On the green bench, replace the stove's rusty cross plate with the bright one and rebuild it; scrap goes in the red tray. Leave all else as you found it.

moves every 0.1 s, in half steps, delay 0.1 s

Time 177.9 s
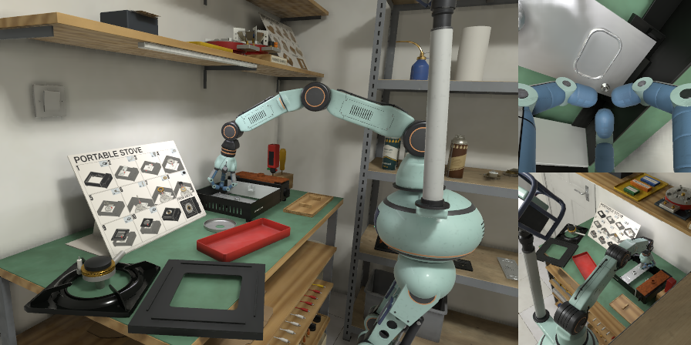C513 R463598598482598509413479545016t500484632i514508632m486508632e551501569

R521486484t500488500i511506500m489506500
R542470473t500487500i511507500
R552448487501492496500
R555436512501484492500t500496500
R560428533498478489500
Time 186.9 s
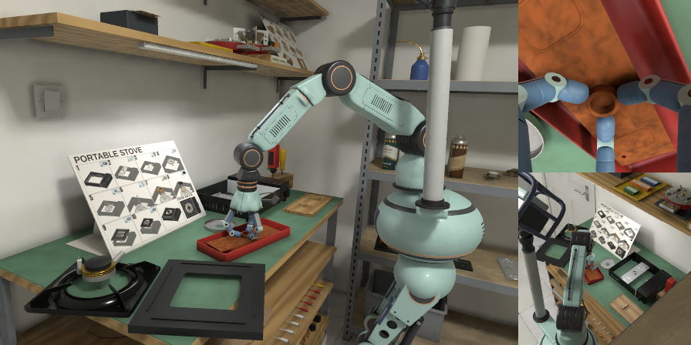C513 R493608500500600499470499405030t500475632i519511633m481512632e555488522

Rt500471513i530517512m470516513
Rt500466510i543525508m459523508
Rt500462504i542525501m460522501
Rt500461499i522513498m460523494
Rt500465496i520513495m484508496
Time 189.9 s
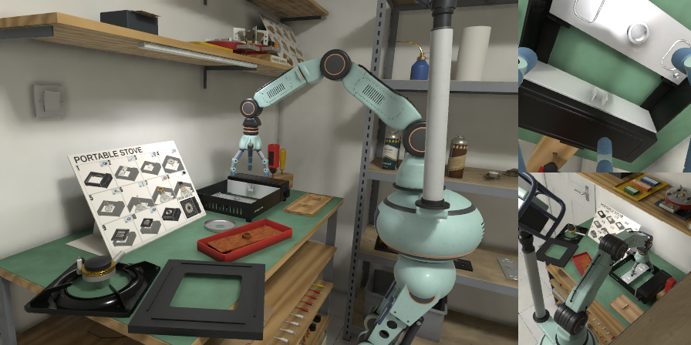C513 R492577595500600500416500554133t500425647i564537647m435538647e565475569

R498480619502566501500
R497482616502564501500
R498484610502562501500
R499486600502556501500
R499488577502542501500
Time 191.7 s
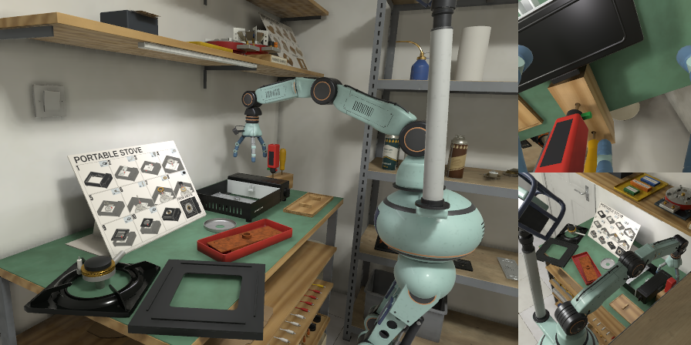C513 R492570639500600500485500599142t500419647i571541647m429541646e563496591

hold
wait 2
R498528499t500505500i495498500m505498500
R498556499500502500500
R501566498t500505500i496498500m504498500
R506560496i500499500m500499500
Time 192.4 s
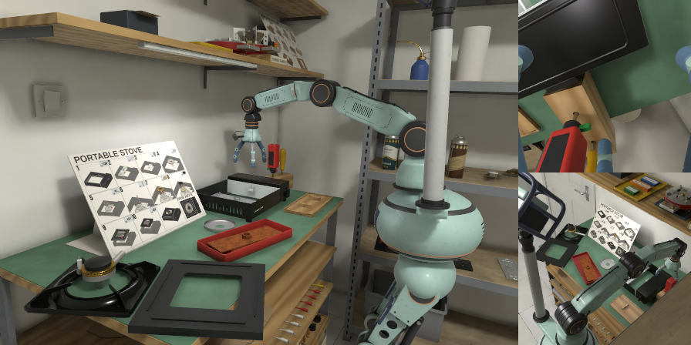C513 R492578639500600500486500599138t500422647i567539647m433539647e562498591

R512536492t500504501i494496502m506496502
R517510489t500501500i499499500m501499500
R519500490t500503501i493496502m507496502
R516500491t500499499i502501499m498501499
R516500491t500504501i494497501m505497501
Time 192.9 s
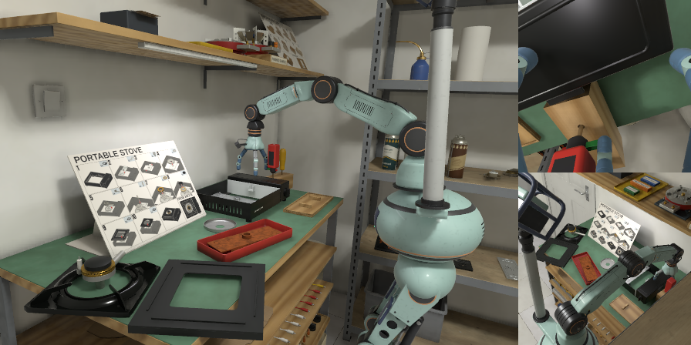C513 R496584637500600500486500599129t500426648i562536648m438536648e564494590

R514500490t500499499i503502498m496501498
R511500493i503502499m494500498
Rm491501498
Rm491500498
Rm492500498
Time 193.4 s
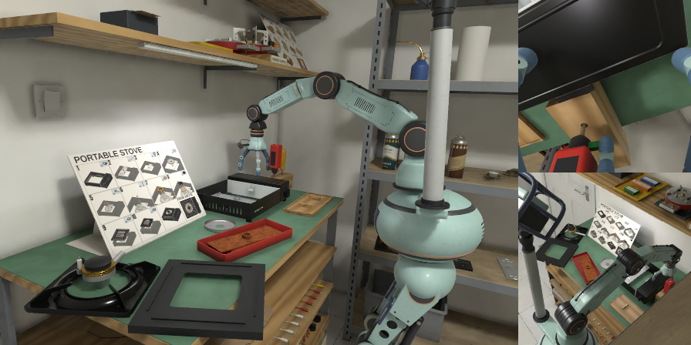C513 R498584635500600500486500599132t500425647i565538647m438539647e565490589

Rm492499498
Rm493498498
hold
hold
Rm496497499
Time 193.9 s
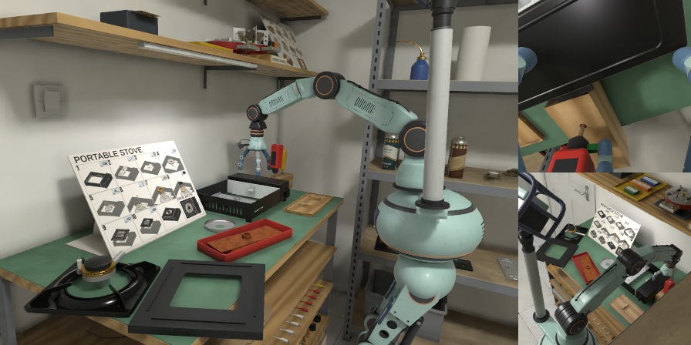C513 R498584635500600500486500599135t500425646i565538647m434539646e565490589

hold
R497498501
R493496506m497497500
R491492507498502495500
R493488506495502490500m498498500
R501492498495500492500
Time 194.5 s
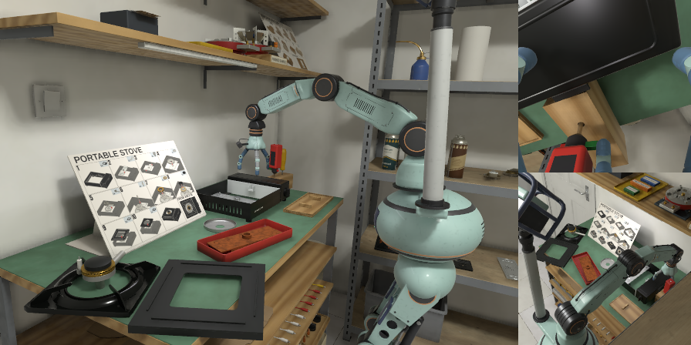C513 R497583636501600499486501599135t500425646i565538647m432537646e564493590

R509498493496500494500m501500500
R514500490m503501501
R514504490
R510504491
Rm500498500
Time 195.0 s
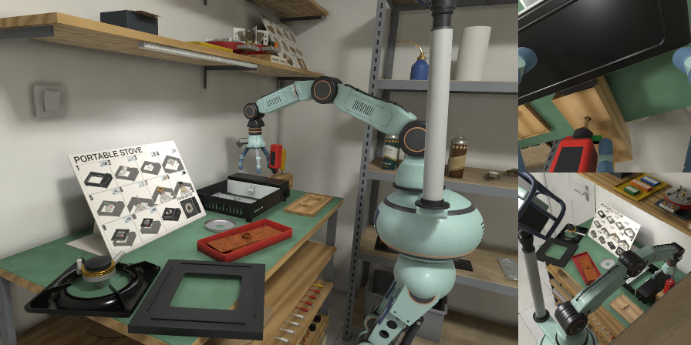C513 R499583634506600496486505599134t500425646i565538647m435538647e564494590

hold
Rm500498500
hold
hold
R484488513t500507500i494497500m506495500
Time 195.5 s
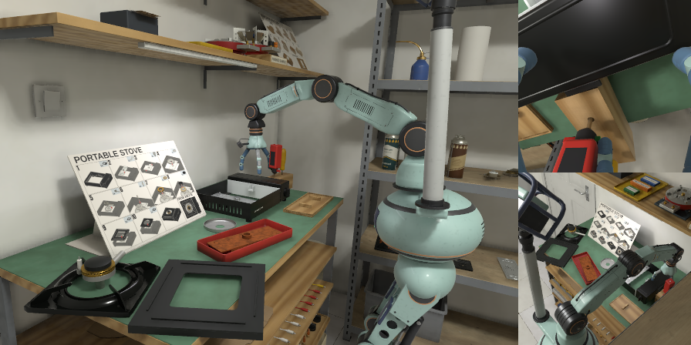C513 R499583634506600496486505599134t500425646i565538647m435538647e564493590

R470470523t500512500i490494500m510493500
R475444521t500511500i490494500m510494500
R487416512t500507500i491494500m510495500
R497398503t500504500i490494500m511495500
R506392500499498502500t500504500i490494500m511494500
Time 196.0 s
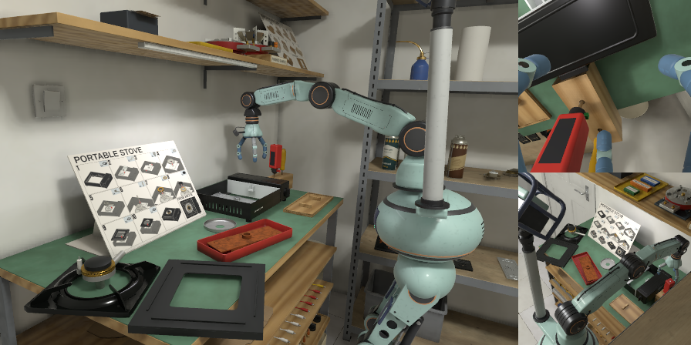C513 R494568638506600496486505599106t500438647i553530647m448530647e562499592

R536412507501484503500t500506500i490495500m510494500
R570438513502468505500t500508500i490495500m510494500
R593464513502460505500t500509500i491495500m504498500
R600488514502458505500t500509500i496497500m504498500
R577504511503464503500t500508500i497498500m503498500
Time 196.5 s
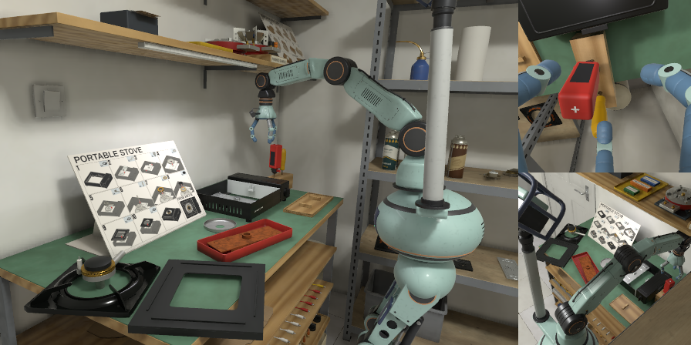C513 R510550641502600499463502593078t500448647i539523647m461523647e574477589

R552506509501474503500t500501500i498499500
R526506503t500504499i491495498m509495498
Rt500502500i498499500m502499500
R500500500501500498500t500508499i492496498m507496498
Rt500503501i503502501m497502501
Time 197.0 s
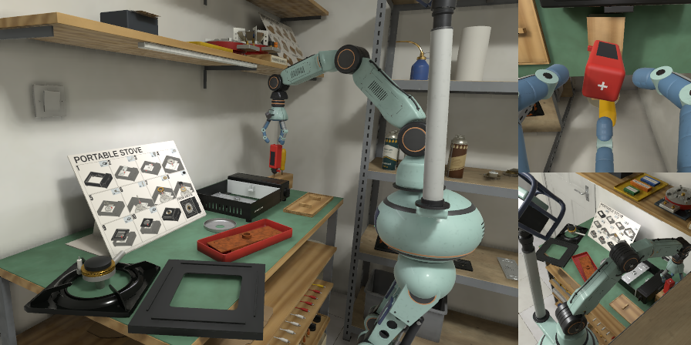C513 R520551642500600500449500586065t500455646i533519646m467519646e583467586

Rt500502500
hold
R500502500500502500500
R499506497500516500500
R500514494500528500500
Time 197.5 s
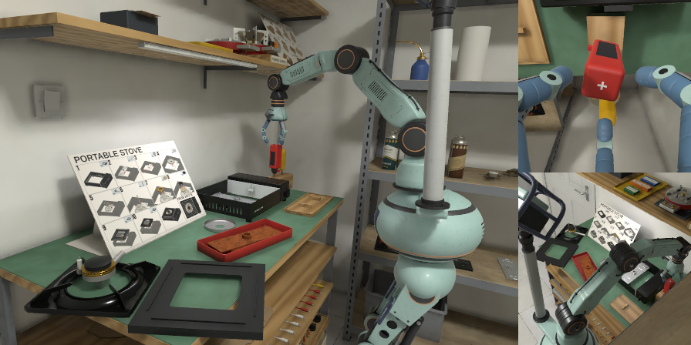C513 R519551642500600500450500587067t500458646i535521647m464521647e583467586

R500530494500530500500
R500544496500524500500
R499558497500514500500
R498562499
R500554500
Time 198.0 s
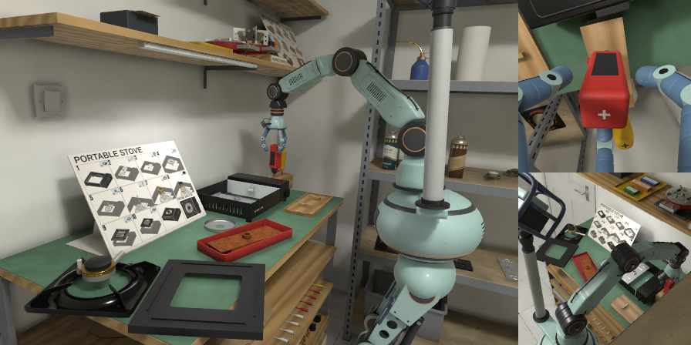C513 R519564641501600500469500595067t500458646i536521647m464521647e580470588

R500540500
R501522498
hold
hold
hold
Rt500506500i494497500m505497500
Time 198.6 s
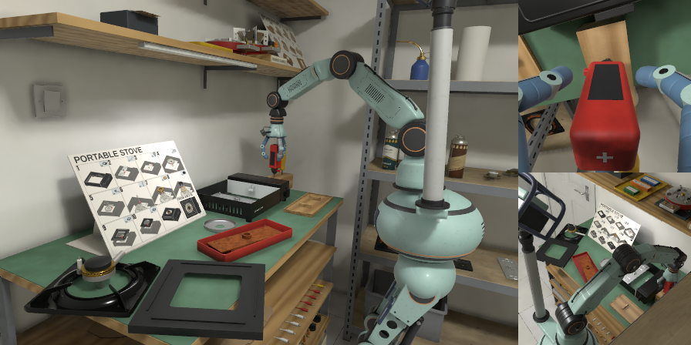C513 R519570641501600500469500595067t500458646i536521647m464521647e579472589

Rt500512500i489494500m510494500
Ri489493500m510494500
Rt500508500i497498499
Rt500506498i490494496m509495497
Rt500517493i474485487m523487488
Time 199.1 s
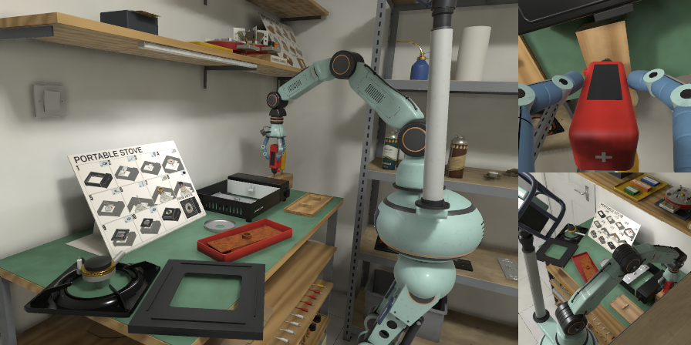C513 R519570641501600500469500595047t500469647i528517647m473515647e579472589

Rt500528485i462477474m535480476
Rt500529485i461477473m536479475
R500494500m534481476
R500472500i463476474m534481477
R502448501
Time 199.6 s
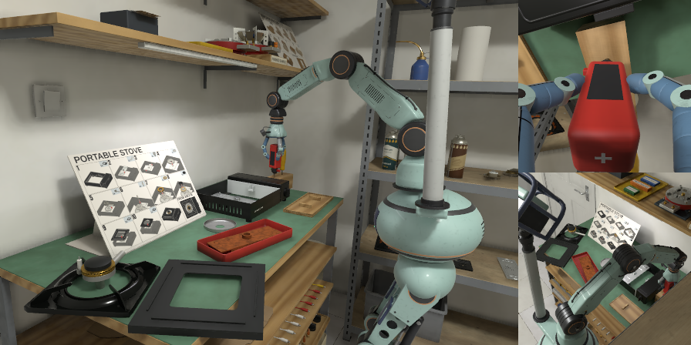C513 R519569641501600500469500595041t500472645i525516646m476513645e579472589

R502436501m534482477
R501436498
R500438500
R500446500
R500468500
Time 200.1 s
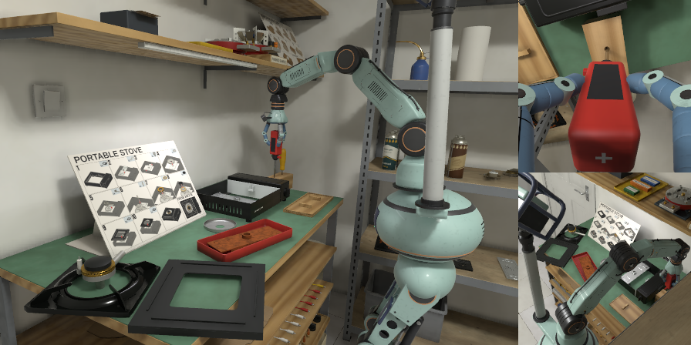C513 R519553641500600500469500595041t500472645i525516646m476513645e583467586

hold
R500498500
Ri464475474
hold
hold
R513490466500492500500
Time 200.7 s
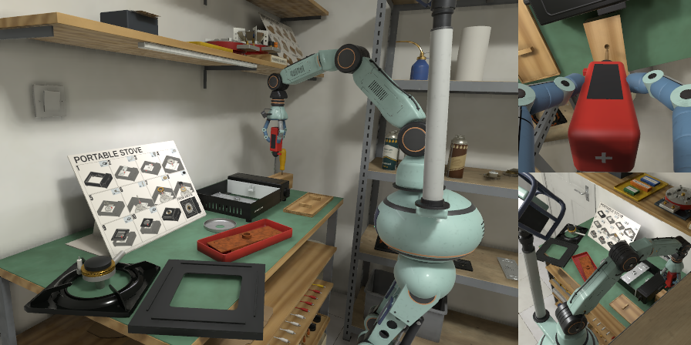C513 R519550641501600500469500595041t500472645i526516646m476513645e583466586

R526482431500484500500
R536478404498478499500
R539482395497476497500
R533488410497478497500
R525494433499484497500t500528485i464475474m534483478
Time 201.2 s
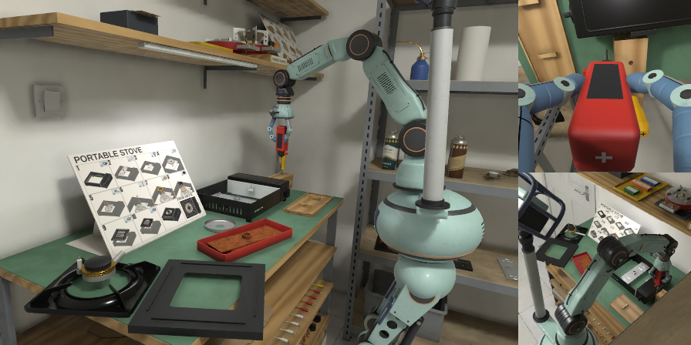C513 R526547622501600500455501589041t500472645i526516646m477513645e591455574

R513498464498492499500
R504498489498496499500
hold
hold
B500502500
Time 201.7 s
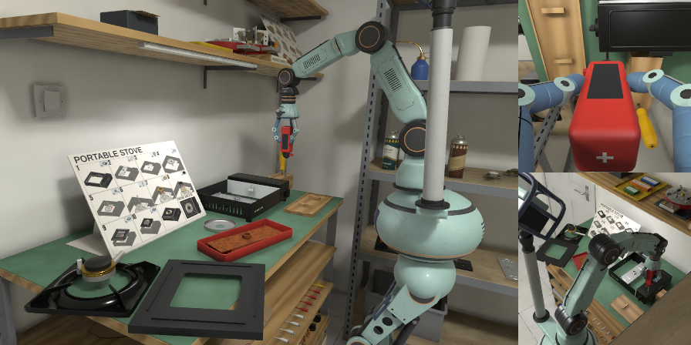C513 R529547613502600499448502585041t500472645i526515646m477514645e595451569

B500507500
B500513500
B500519500
B500525500
B500530500
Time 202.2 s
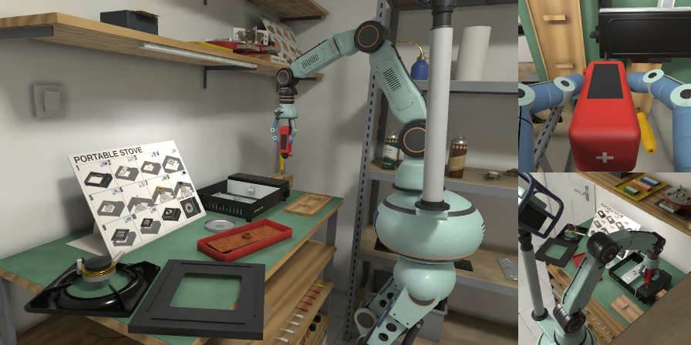C513 R527547609502600499448502585041t500472645i526515646m477514645e593451564

B500532500
B499534500
B499534500
B500533500
B500530500
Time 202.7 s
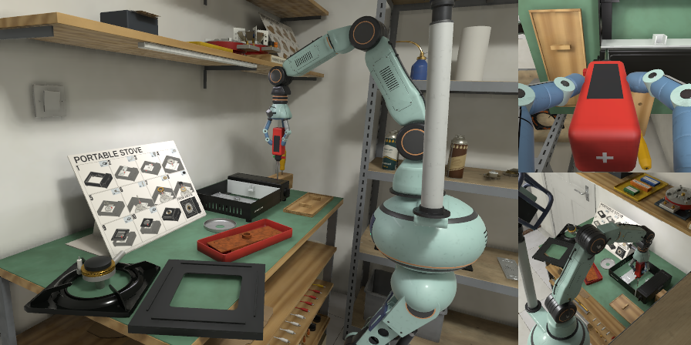C513 R519547593502600499448502585041t500472645i526515646m477514645e585451548

B500526500
B500521500
B500515500
B500509500
hold
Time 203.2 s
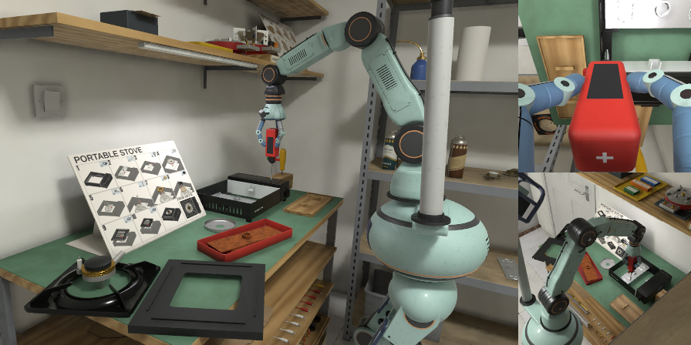C513 R513547581502600499448502585041t500472645i526515646m477514645e579451537

hold
hold
Ri464474473m533482479
hold
hold
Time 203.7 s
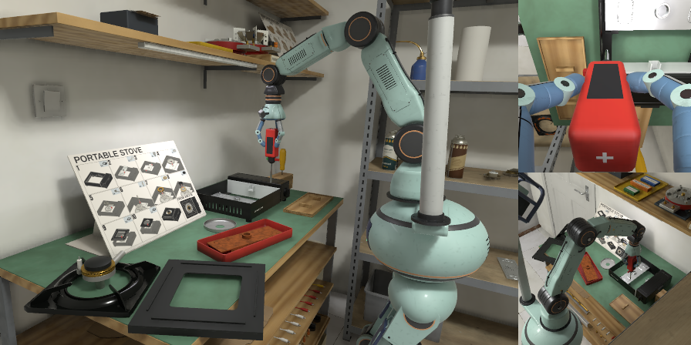C513 R513547581502600499448502585041t500472645i526515646m477514645e578451536

hold
R479498471
R455502438
R444510422
R445522424i463475473m531483480
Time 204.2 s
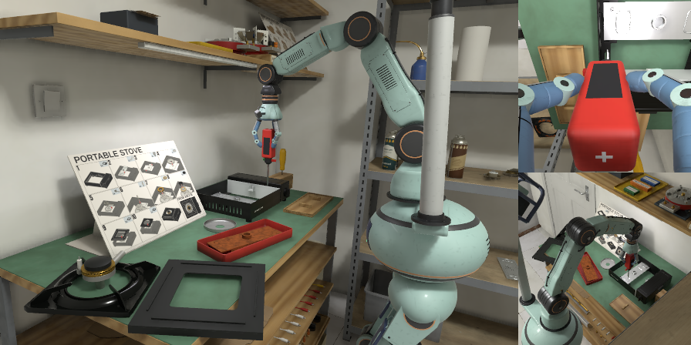C513 R508547574502600499448502585041t500471645i527515646m477514645e576451534

R466536453
R486546480
R499532497
hold
hold
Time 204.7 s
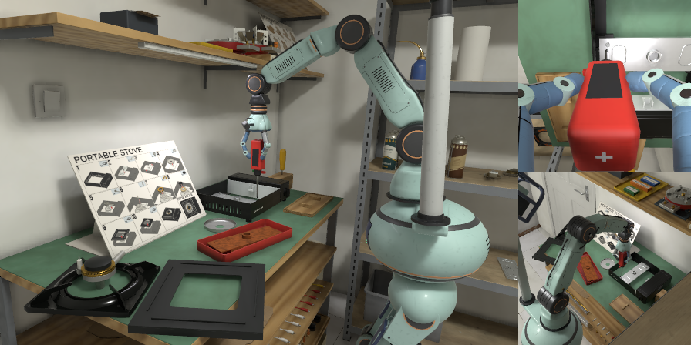C513 R500556563502600499448502585041t500471645i527515646m477514645e570454532

R500498500
hold
hold
R499510497
R497520497t501529485i462476473m530482481
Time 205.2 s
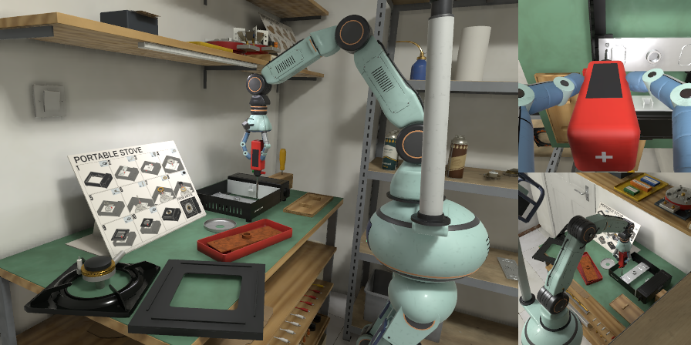C513 R500556564502600499448502585041t500471645i527515646m477514645e570454532

R499520497
R500514500
R500510500
R500510500
R500510500
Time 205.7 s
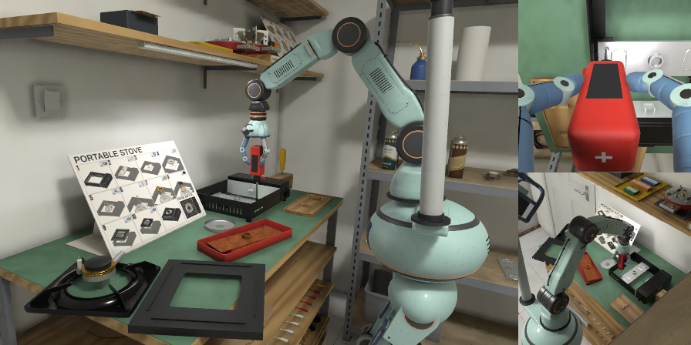C513 R500562563502600499448502585041t500471645i526515646m477513645e568456533

R500508500
R500508500
R500510500
hold
Rt501529484i463474472m530483481
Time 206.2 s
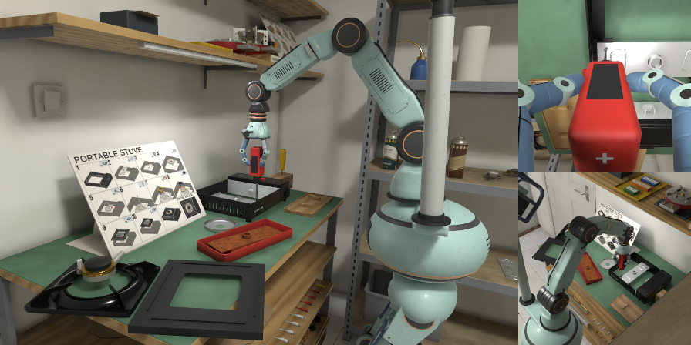C513 R500562563502600499448502585041t500471645i526515646m477513645e567456533

hold
hold
hold
hold
hold
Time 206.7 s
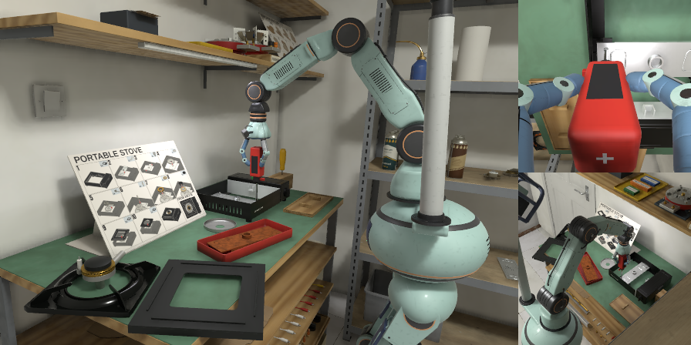C513 R500562563502600499448502585041t500471644i526515646m477513644e567456533

hold
hold
Rt501529485i462475472m529483483
hold
hold
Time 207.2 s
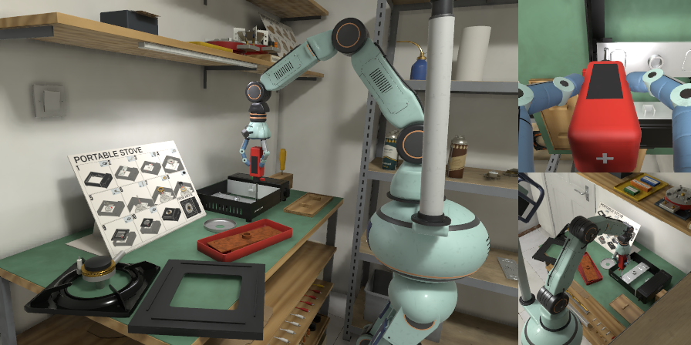C513 R500562563502600499448502585041t500471644i526515646m477513644e567456533

hold
hold
hold
R500508500
hold
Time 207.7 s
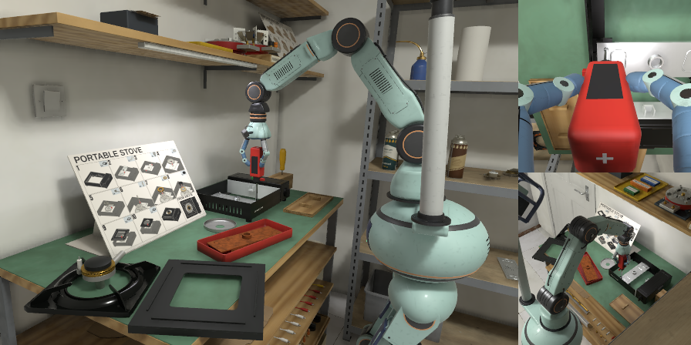C513 R499563563502600499448502585041t500471644i526515646m477513644e567456533

hold
R503508499
hold
hold
R500508500t501529485i462474471m529484483
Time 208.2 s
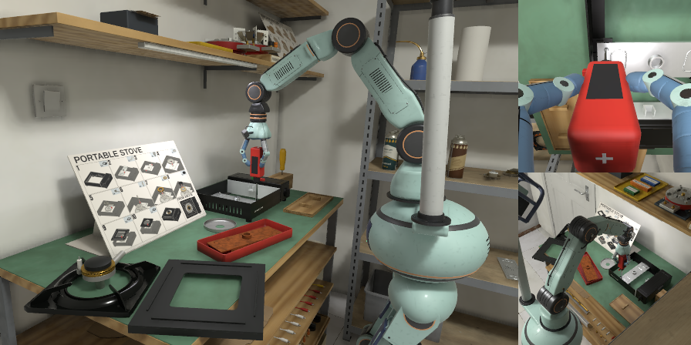C513 R500563563502600499448502585041t500471644i526515646m477513644e567456533

hold
hold
hold
hold
R500508500
